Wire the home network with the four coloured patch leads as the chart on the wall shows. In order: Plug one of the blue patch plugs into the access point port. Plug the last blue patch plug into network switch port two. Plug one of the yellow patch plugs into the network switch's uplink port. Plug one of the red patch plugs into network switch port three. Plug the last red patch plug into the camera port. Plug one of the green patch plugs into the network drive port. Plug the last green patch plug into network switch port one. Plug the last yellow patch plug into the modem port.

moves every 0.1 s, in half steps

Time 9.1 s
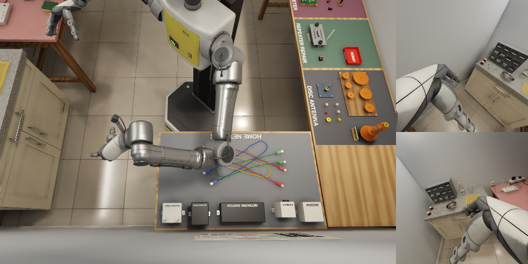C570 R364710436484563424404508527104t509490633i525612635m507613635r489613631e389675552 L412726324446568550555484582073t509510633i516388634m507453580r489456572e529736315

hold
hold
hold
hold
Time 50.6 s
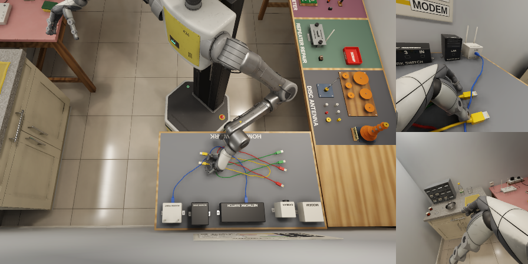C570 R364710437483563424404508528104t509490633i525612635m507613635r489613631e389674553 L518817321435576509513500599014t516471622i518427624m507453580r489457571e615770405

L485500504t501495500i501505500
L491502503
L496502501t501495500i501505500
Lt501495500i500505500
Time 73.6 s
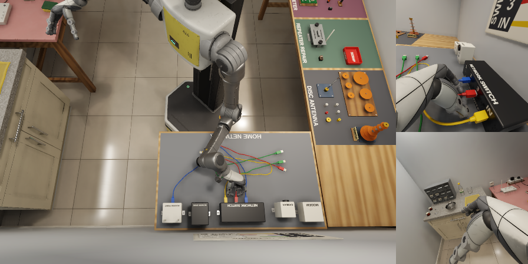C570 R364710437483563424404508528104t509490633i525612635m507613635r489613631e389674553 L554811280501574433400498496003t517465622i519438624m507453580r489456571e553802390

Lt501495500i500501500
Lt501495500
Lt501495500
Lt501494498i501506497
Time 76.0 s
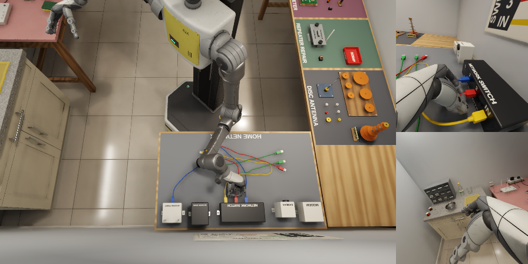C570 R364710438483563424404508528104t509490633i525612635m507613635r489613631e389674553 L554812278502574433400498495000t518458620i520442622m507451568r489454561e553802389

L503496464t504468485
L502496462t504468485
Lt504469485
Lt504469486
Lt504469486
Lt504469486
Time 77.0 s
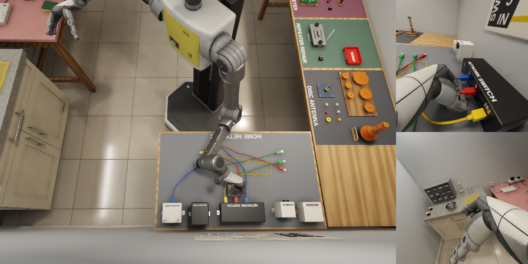C570 R364710436483563424404508528104t509490633i525612635m507613635r489613631e389674552 L554814277502574433400498496000t519454620i520446621m507451567r489454561e554802389

Lt503472484
L502492500t503472484
L502494500t503471484
L502492498t503474486i506524482r500499499
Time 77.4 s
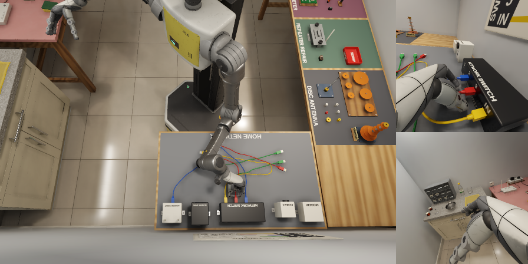C570 R364710437483563424404508528104t509490633i525612635m507613635r489613631e389674553 L554814278501574433400498496000t519454620i520446622m507451567r489454561e553802389

L503484490t502478489i504520486
L505478482t502483492i504516490
L505478482t501486494i503513492
Lt501488496i502511494
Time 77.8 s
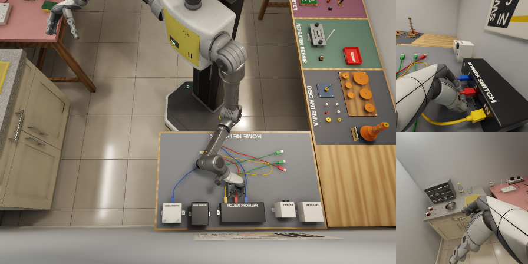C570 R364710437483563424404508528104t509490633i525612635m507613635r489613631e389675553 L554813278502575434400498495000t519455621i520445623m507451567r489453560e553802388

Lt501489496i502510495
Lt501490496i502509495
L504480486t501487494i501512492m500500501r500501501
L503480494t502478489i503520486
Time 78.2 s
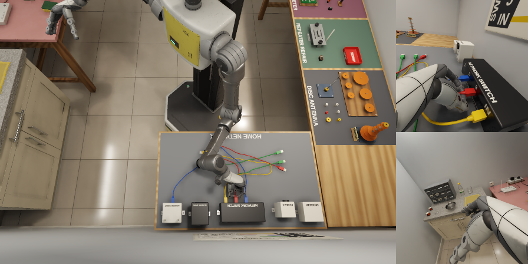C570 R364710437483563424404508528104t509490633i525612635m507613635r489613631e389674553 L554813278502575434400498495000t519455622i522445624m507451568r489454560e553802389

L503480505t503473485i504524481
L503480509t503473485i504525481
L502482510t504472484i506525480
Lt504472484
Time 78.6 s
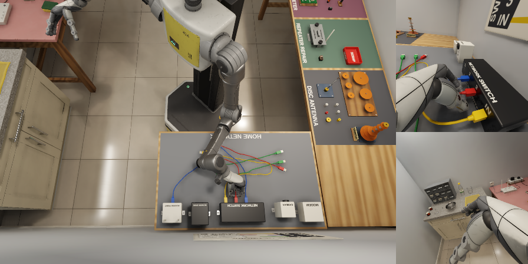C570 R364710436483563424404508528104t509490633i525612635m507613635r489613631e389674553 L554813278501575434400498496000t519455622i520445624m507451568r489454561e553802390

Lt504472484m500500499r500499500
Lt504472484
Lt504471484
L503482507t504471483i506526479
L503484496t504471483
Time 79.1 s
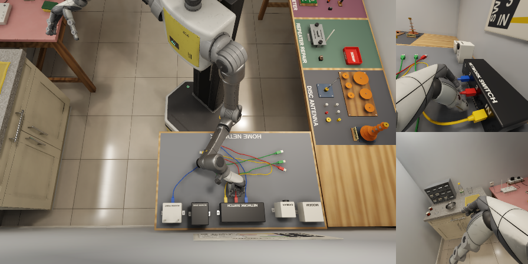C570 R364710436483563424404508528104t509490633i525612635m507613635r489613631e389675553 L554813278501575434400498496000t519455623i520445624m507451567r489453561e553802390

L503486490t504472484i506525480
Lt502482490i504516487m500501503r500502502e506496485
L503484496t499499497i500499496m499501505r500501506
L504484499t498510500i498488500m499501511r500504508
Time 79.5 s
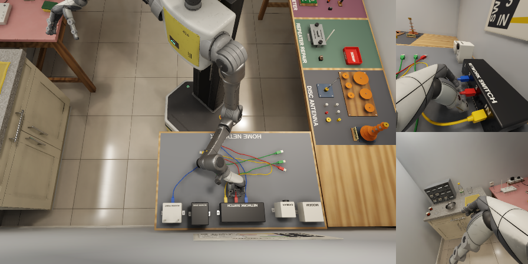C570 R364710437483563424404508528104t509490633i525612635m507613635r489613631e389675553 L554813278502575434400498496000t519456622i520444623m507452571r489455564e554802389

L506484501t498512500i498488500m500501506r500503508
L504484503t498512500i498488501m500500503r500501507
Lt499507499i499495500m500500502r500500503
Lt500501500i500499500r500499501
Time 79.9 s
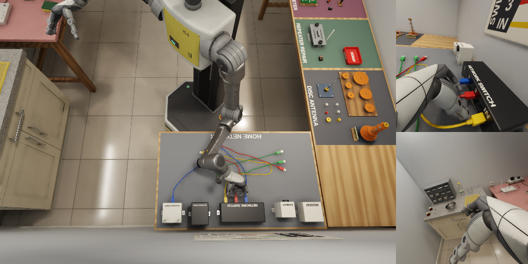C570 R364710437483563424404508528104t509490633i525612635m507613635r489613631e389674553 L555811278502574433400498496011t516469622i518431623m507453577r489457572e554802389

Lt500498500
Lm500500502
Lm500500502
L502500502
hold
L502500502
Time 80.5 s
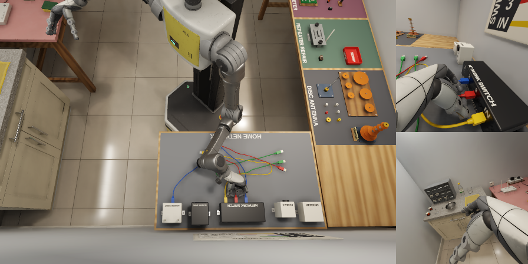C570 R364710437483563424404508528104t509490633i525612635m507613635r489613631e389674553 L555811278502574433400498496008t517467622i518432623m507453580r489456572e554802389

hold
hold
L502496502
L503486509
L504474517500498500500
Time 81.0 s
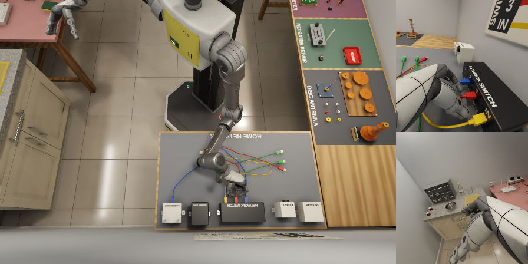C570 R364710437483563424404508528104t509490633i525612635m507613635r489613631e389674553 L555809280502574433400498495008t517467622i518432623m507453580r489456572e554802389

L508462527500490500500
L513454534500480500500t500502500i500498500
L524454542502466500500t499504500i499496500
L536462546502454500500t499504500i499496500e469498477
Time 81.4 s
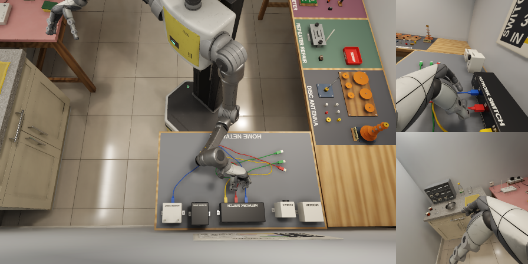C570 R364710437483563424404508528104t509490633i525612635m507613635r489613631e389674553 L559800288513575435403498477012t516469622i518429623m507453580r489456572e550802389

L542476545500448498500e471496475
L549488540500446498500e468496473
L547498535502446500500e449496474
L548502531502446500500e431494472
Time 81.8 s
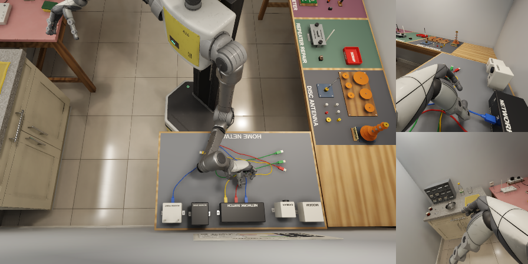C570 R364710437483563424404508528104t509490633i525612635m507613635r489613631e389674553 L569798296537575445418498443014t516471622i518427623m507453580r489456572e543802384

L546504529502446498500e426490469
L546504529500446498500e435486462
L548504527500446498500e442482455
L548506527502446498500e445476449
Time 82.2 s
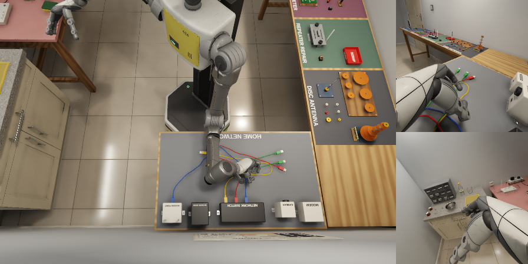C570 R364710437483563424404508528104t509490633i525612635m507613635r489613631e389674553 L580799303555575463445499416015t516471622i518427623m507453580r489456572e529799377

L548506527502446498500e450472444
L550506528500446498500e459468439
L552510528500446498500e469464435
L554512530502446498500e482462433
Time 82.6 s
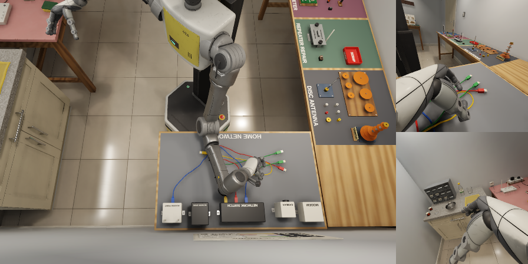C570 R364710437483563424404508528104t509490633i525612635m507613635r489613631e389675553 L590801310565575487481500402015t516471622i518427623m507453580r489456572e520793365

L556516533502448500500e498462435
L558520533500450500500e509464437
L554524530500456498500e511464443
L546524527500466498500e509468451
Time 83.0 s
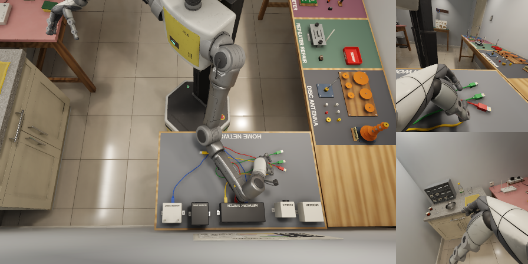C570 R364710437483563424404508528104t509490633i525612635m507613635r489613631e389675553 L602806317566574511516500401015t516471622i518427623m507453580r489456572e521785352

L534520519500480500500e504480470
L522514513e502490486
L511508510e495494495
L505502505e491494495
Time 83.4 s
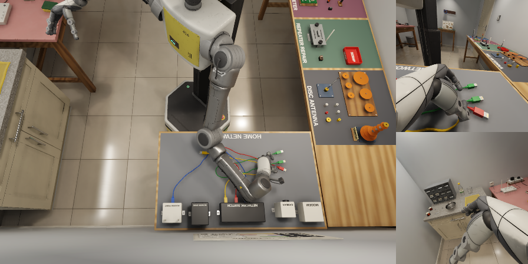C570 R364710437483563424404508528104t509490633i525612635m507613635r489613631e389674553 L606809320565574515522500402015t516471622i518427623m507453580r489456572e522782348

L502500502e489494494
Le491492493
hold
hold
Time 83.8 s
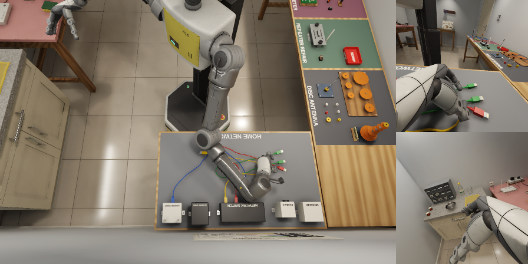C570 R364710437483563424404508528104t509490633i525612635m507613635r489613631e389674553 L606809320565574515521500402015t516471622i518427623m507453580r489456572e520781346

L502500502
hold
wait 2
L504500499500506500500t500497500i500503500e494498499
L509502497500512500500i500503499r500500499e486498502
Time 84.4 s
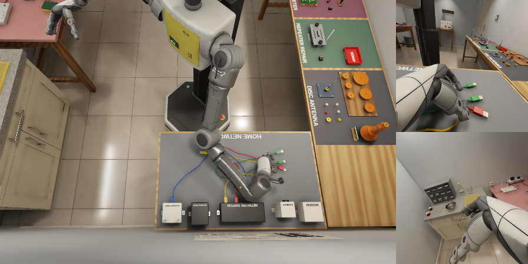C570 R364710437483563424404508528104t509490633i525612635m507613635r489613631e389674553 L607809320566574513519501402013t516470622i518429624m507453580r489456572e520781347

L512504498500520500500t500499500i500501500e478502509
L514506498500528500500t500499500i500502500e479512521
L514506498500534500500t500495499i501505499m500500498r500500499
L514504498500536500500t500499500i500501500m499500500r500500501
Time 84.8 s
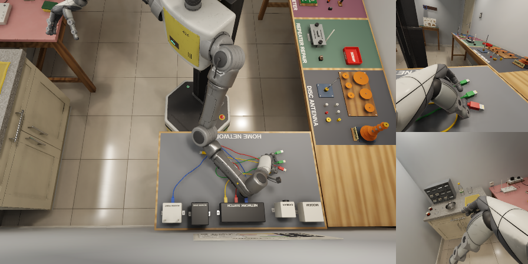C570 R364710437483563424404508528104t509490633i525612635m507613635r489613631e389675553 L610810318567575499498501400008t517467622i518432623m507453579r489456570e516783351

L517504496498538500500m500500501r500500501
L517506496498538500500
L517508496500538500500
L519510497500536498500
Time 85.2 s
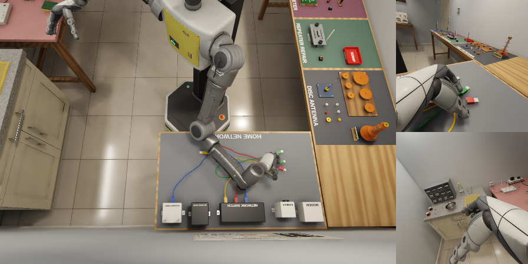C570 R364710437483563424404508528104t509490633i525612635m507613635r489613631e389675553 L613812316564575480470500405010t517468622i518430623m507453580r489456571e513788360

L521516495500530500500
L523522493498522500500t500499500i500501500
L517522494498512500500t501496500i501504500
L510520498
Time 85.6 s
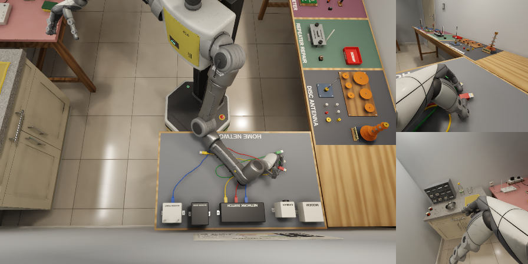C570 R364710437483563424404508528104t509490633i525612635m507613635r489613631e389675553 L617816315561574471458500409007t517466622i519433623m507453580r489456572e515792366

L506512499t501496500i501505500
Lt501496500i500504501
L502506500t501496500
Lt500499500i499499500
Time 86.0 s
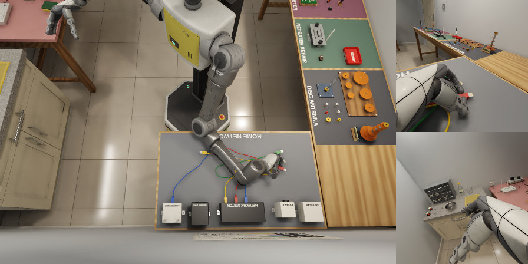C570 R364710437483563424404508528104t509490633i525612635m507613635r489613631e389675553 L617816315561574472458500409001t517463622i519437624m507453580r489456572e516792366

Lt500496498i500503498m500500498r500500499
Lt501492497i501508496m500500496r500500497
Lt501489496i502510495
Lt500490497i501509496m500500496r500500497
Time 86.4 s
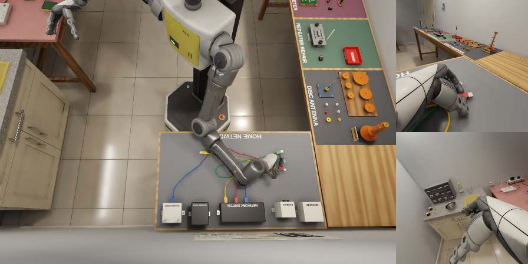C570 R364710437483563424404508528104t509490633i525612635m507613635r489613631e389675553 L617817315561574472458500409000t518462622i520437622m507453577r489456569e516792366

Lt501489497i501510496m500500497r500500497
Lt501490497m500500497r500500497
Lt500489496m500500497r500500497
Lt501489496m500500497r500500497
L502504498t501489496m500500497r500499497
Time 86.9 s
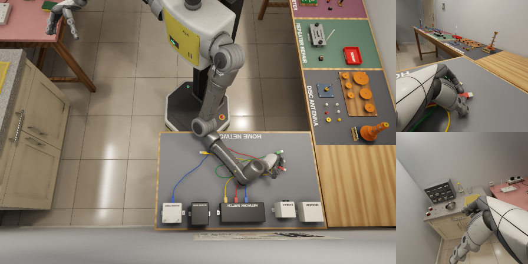C570 R364710437483563424404508528104t509490633i525612635m507613635r489613631e389675553 L617816315561574471457500409000t518462622i519438623m507453572r489456565e516792366

L503500492t501489496m500500497r500499497
L504494486t501489496m500499497
L505496481500500500500t501490496r500499498
L503498478t500493497i501507497m500499498
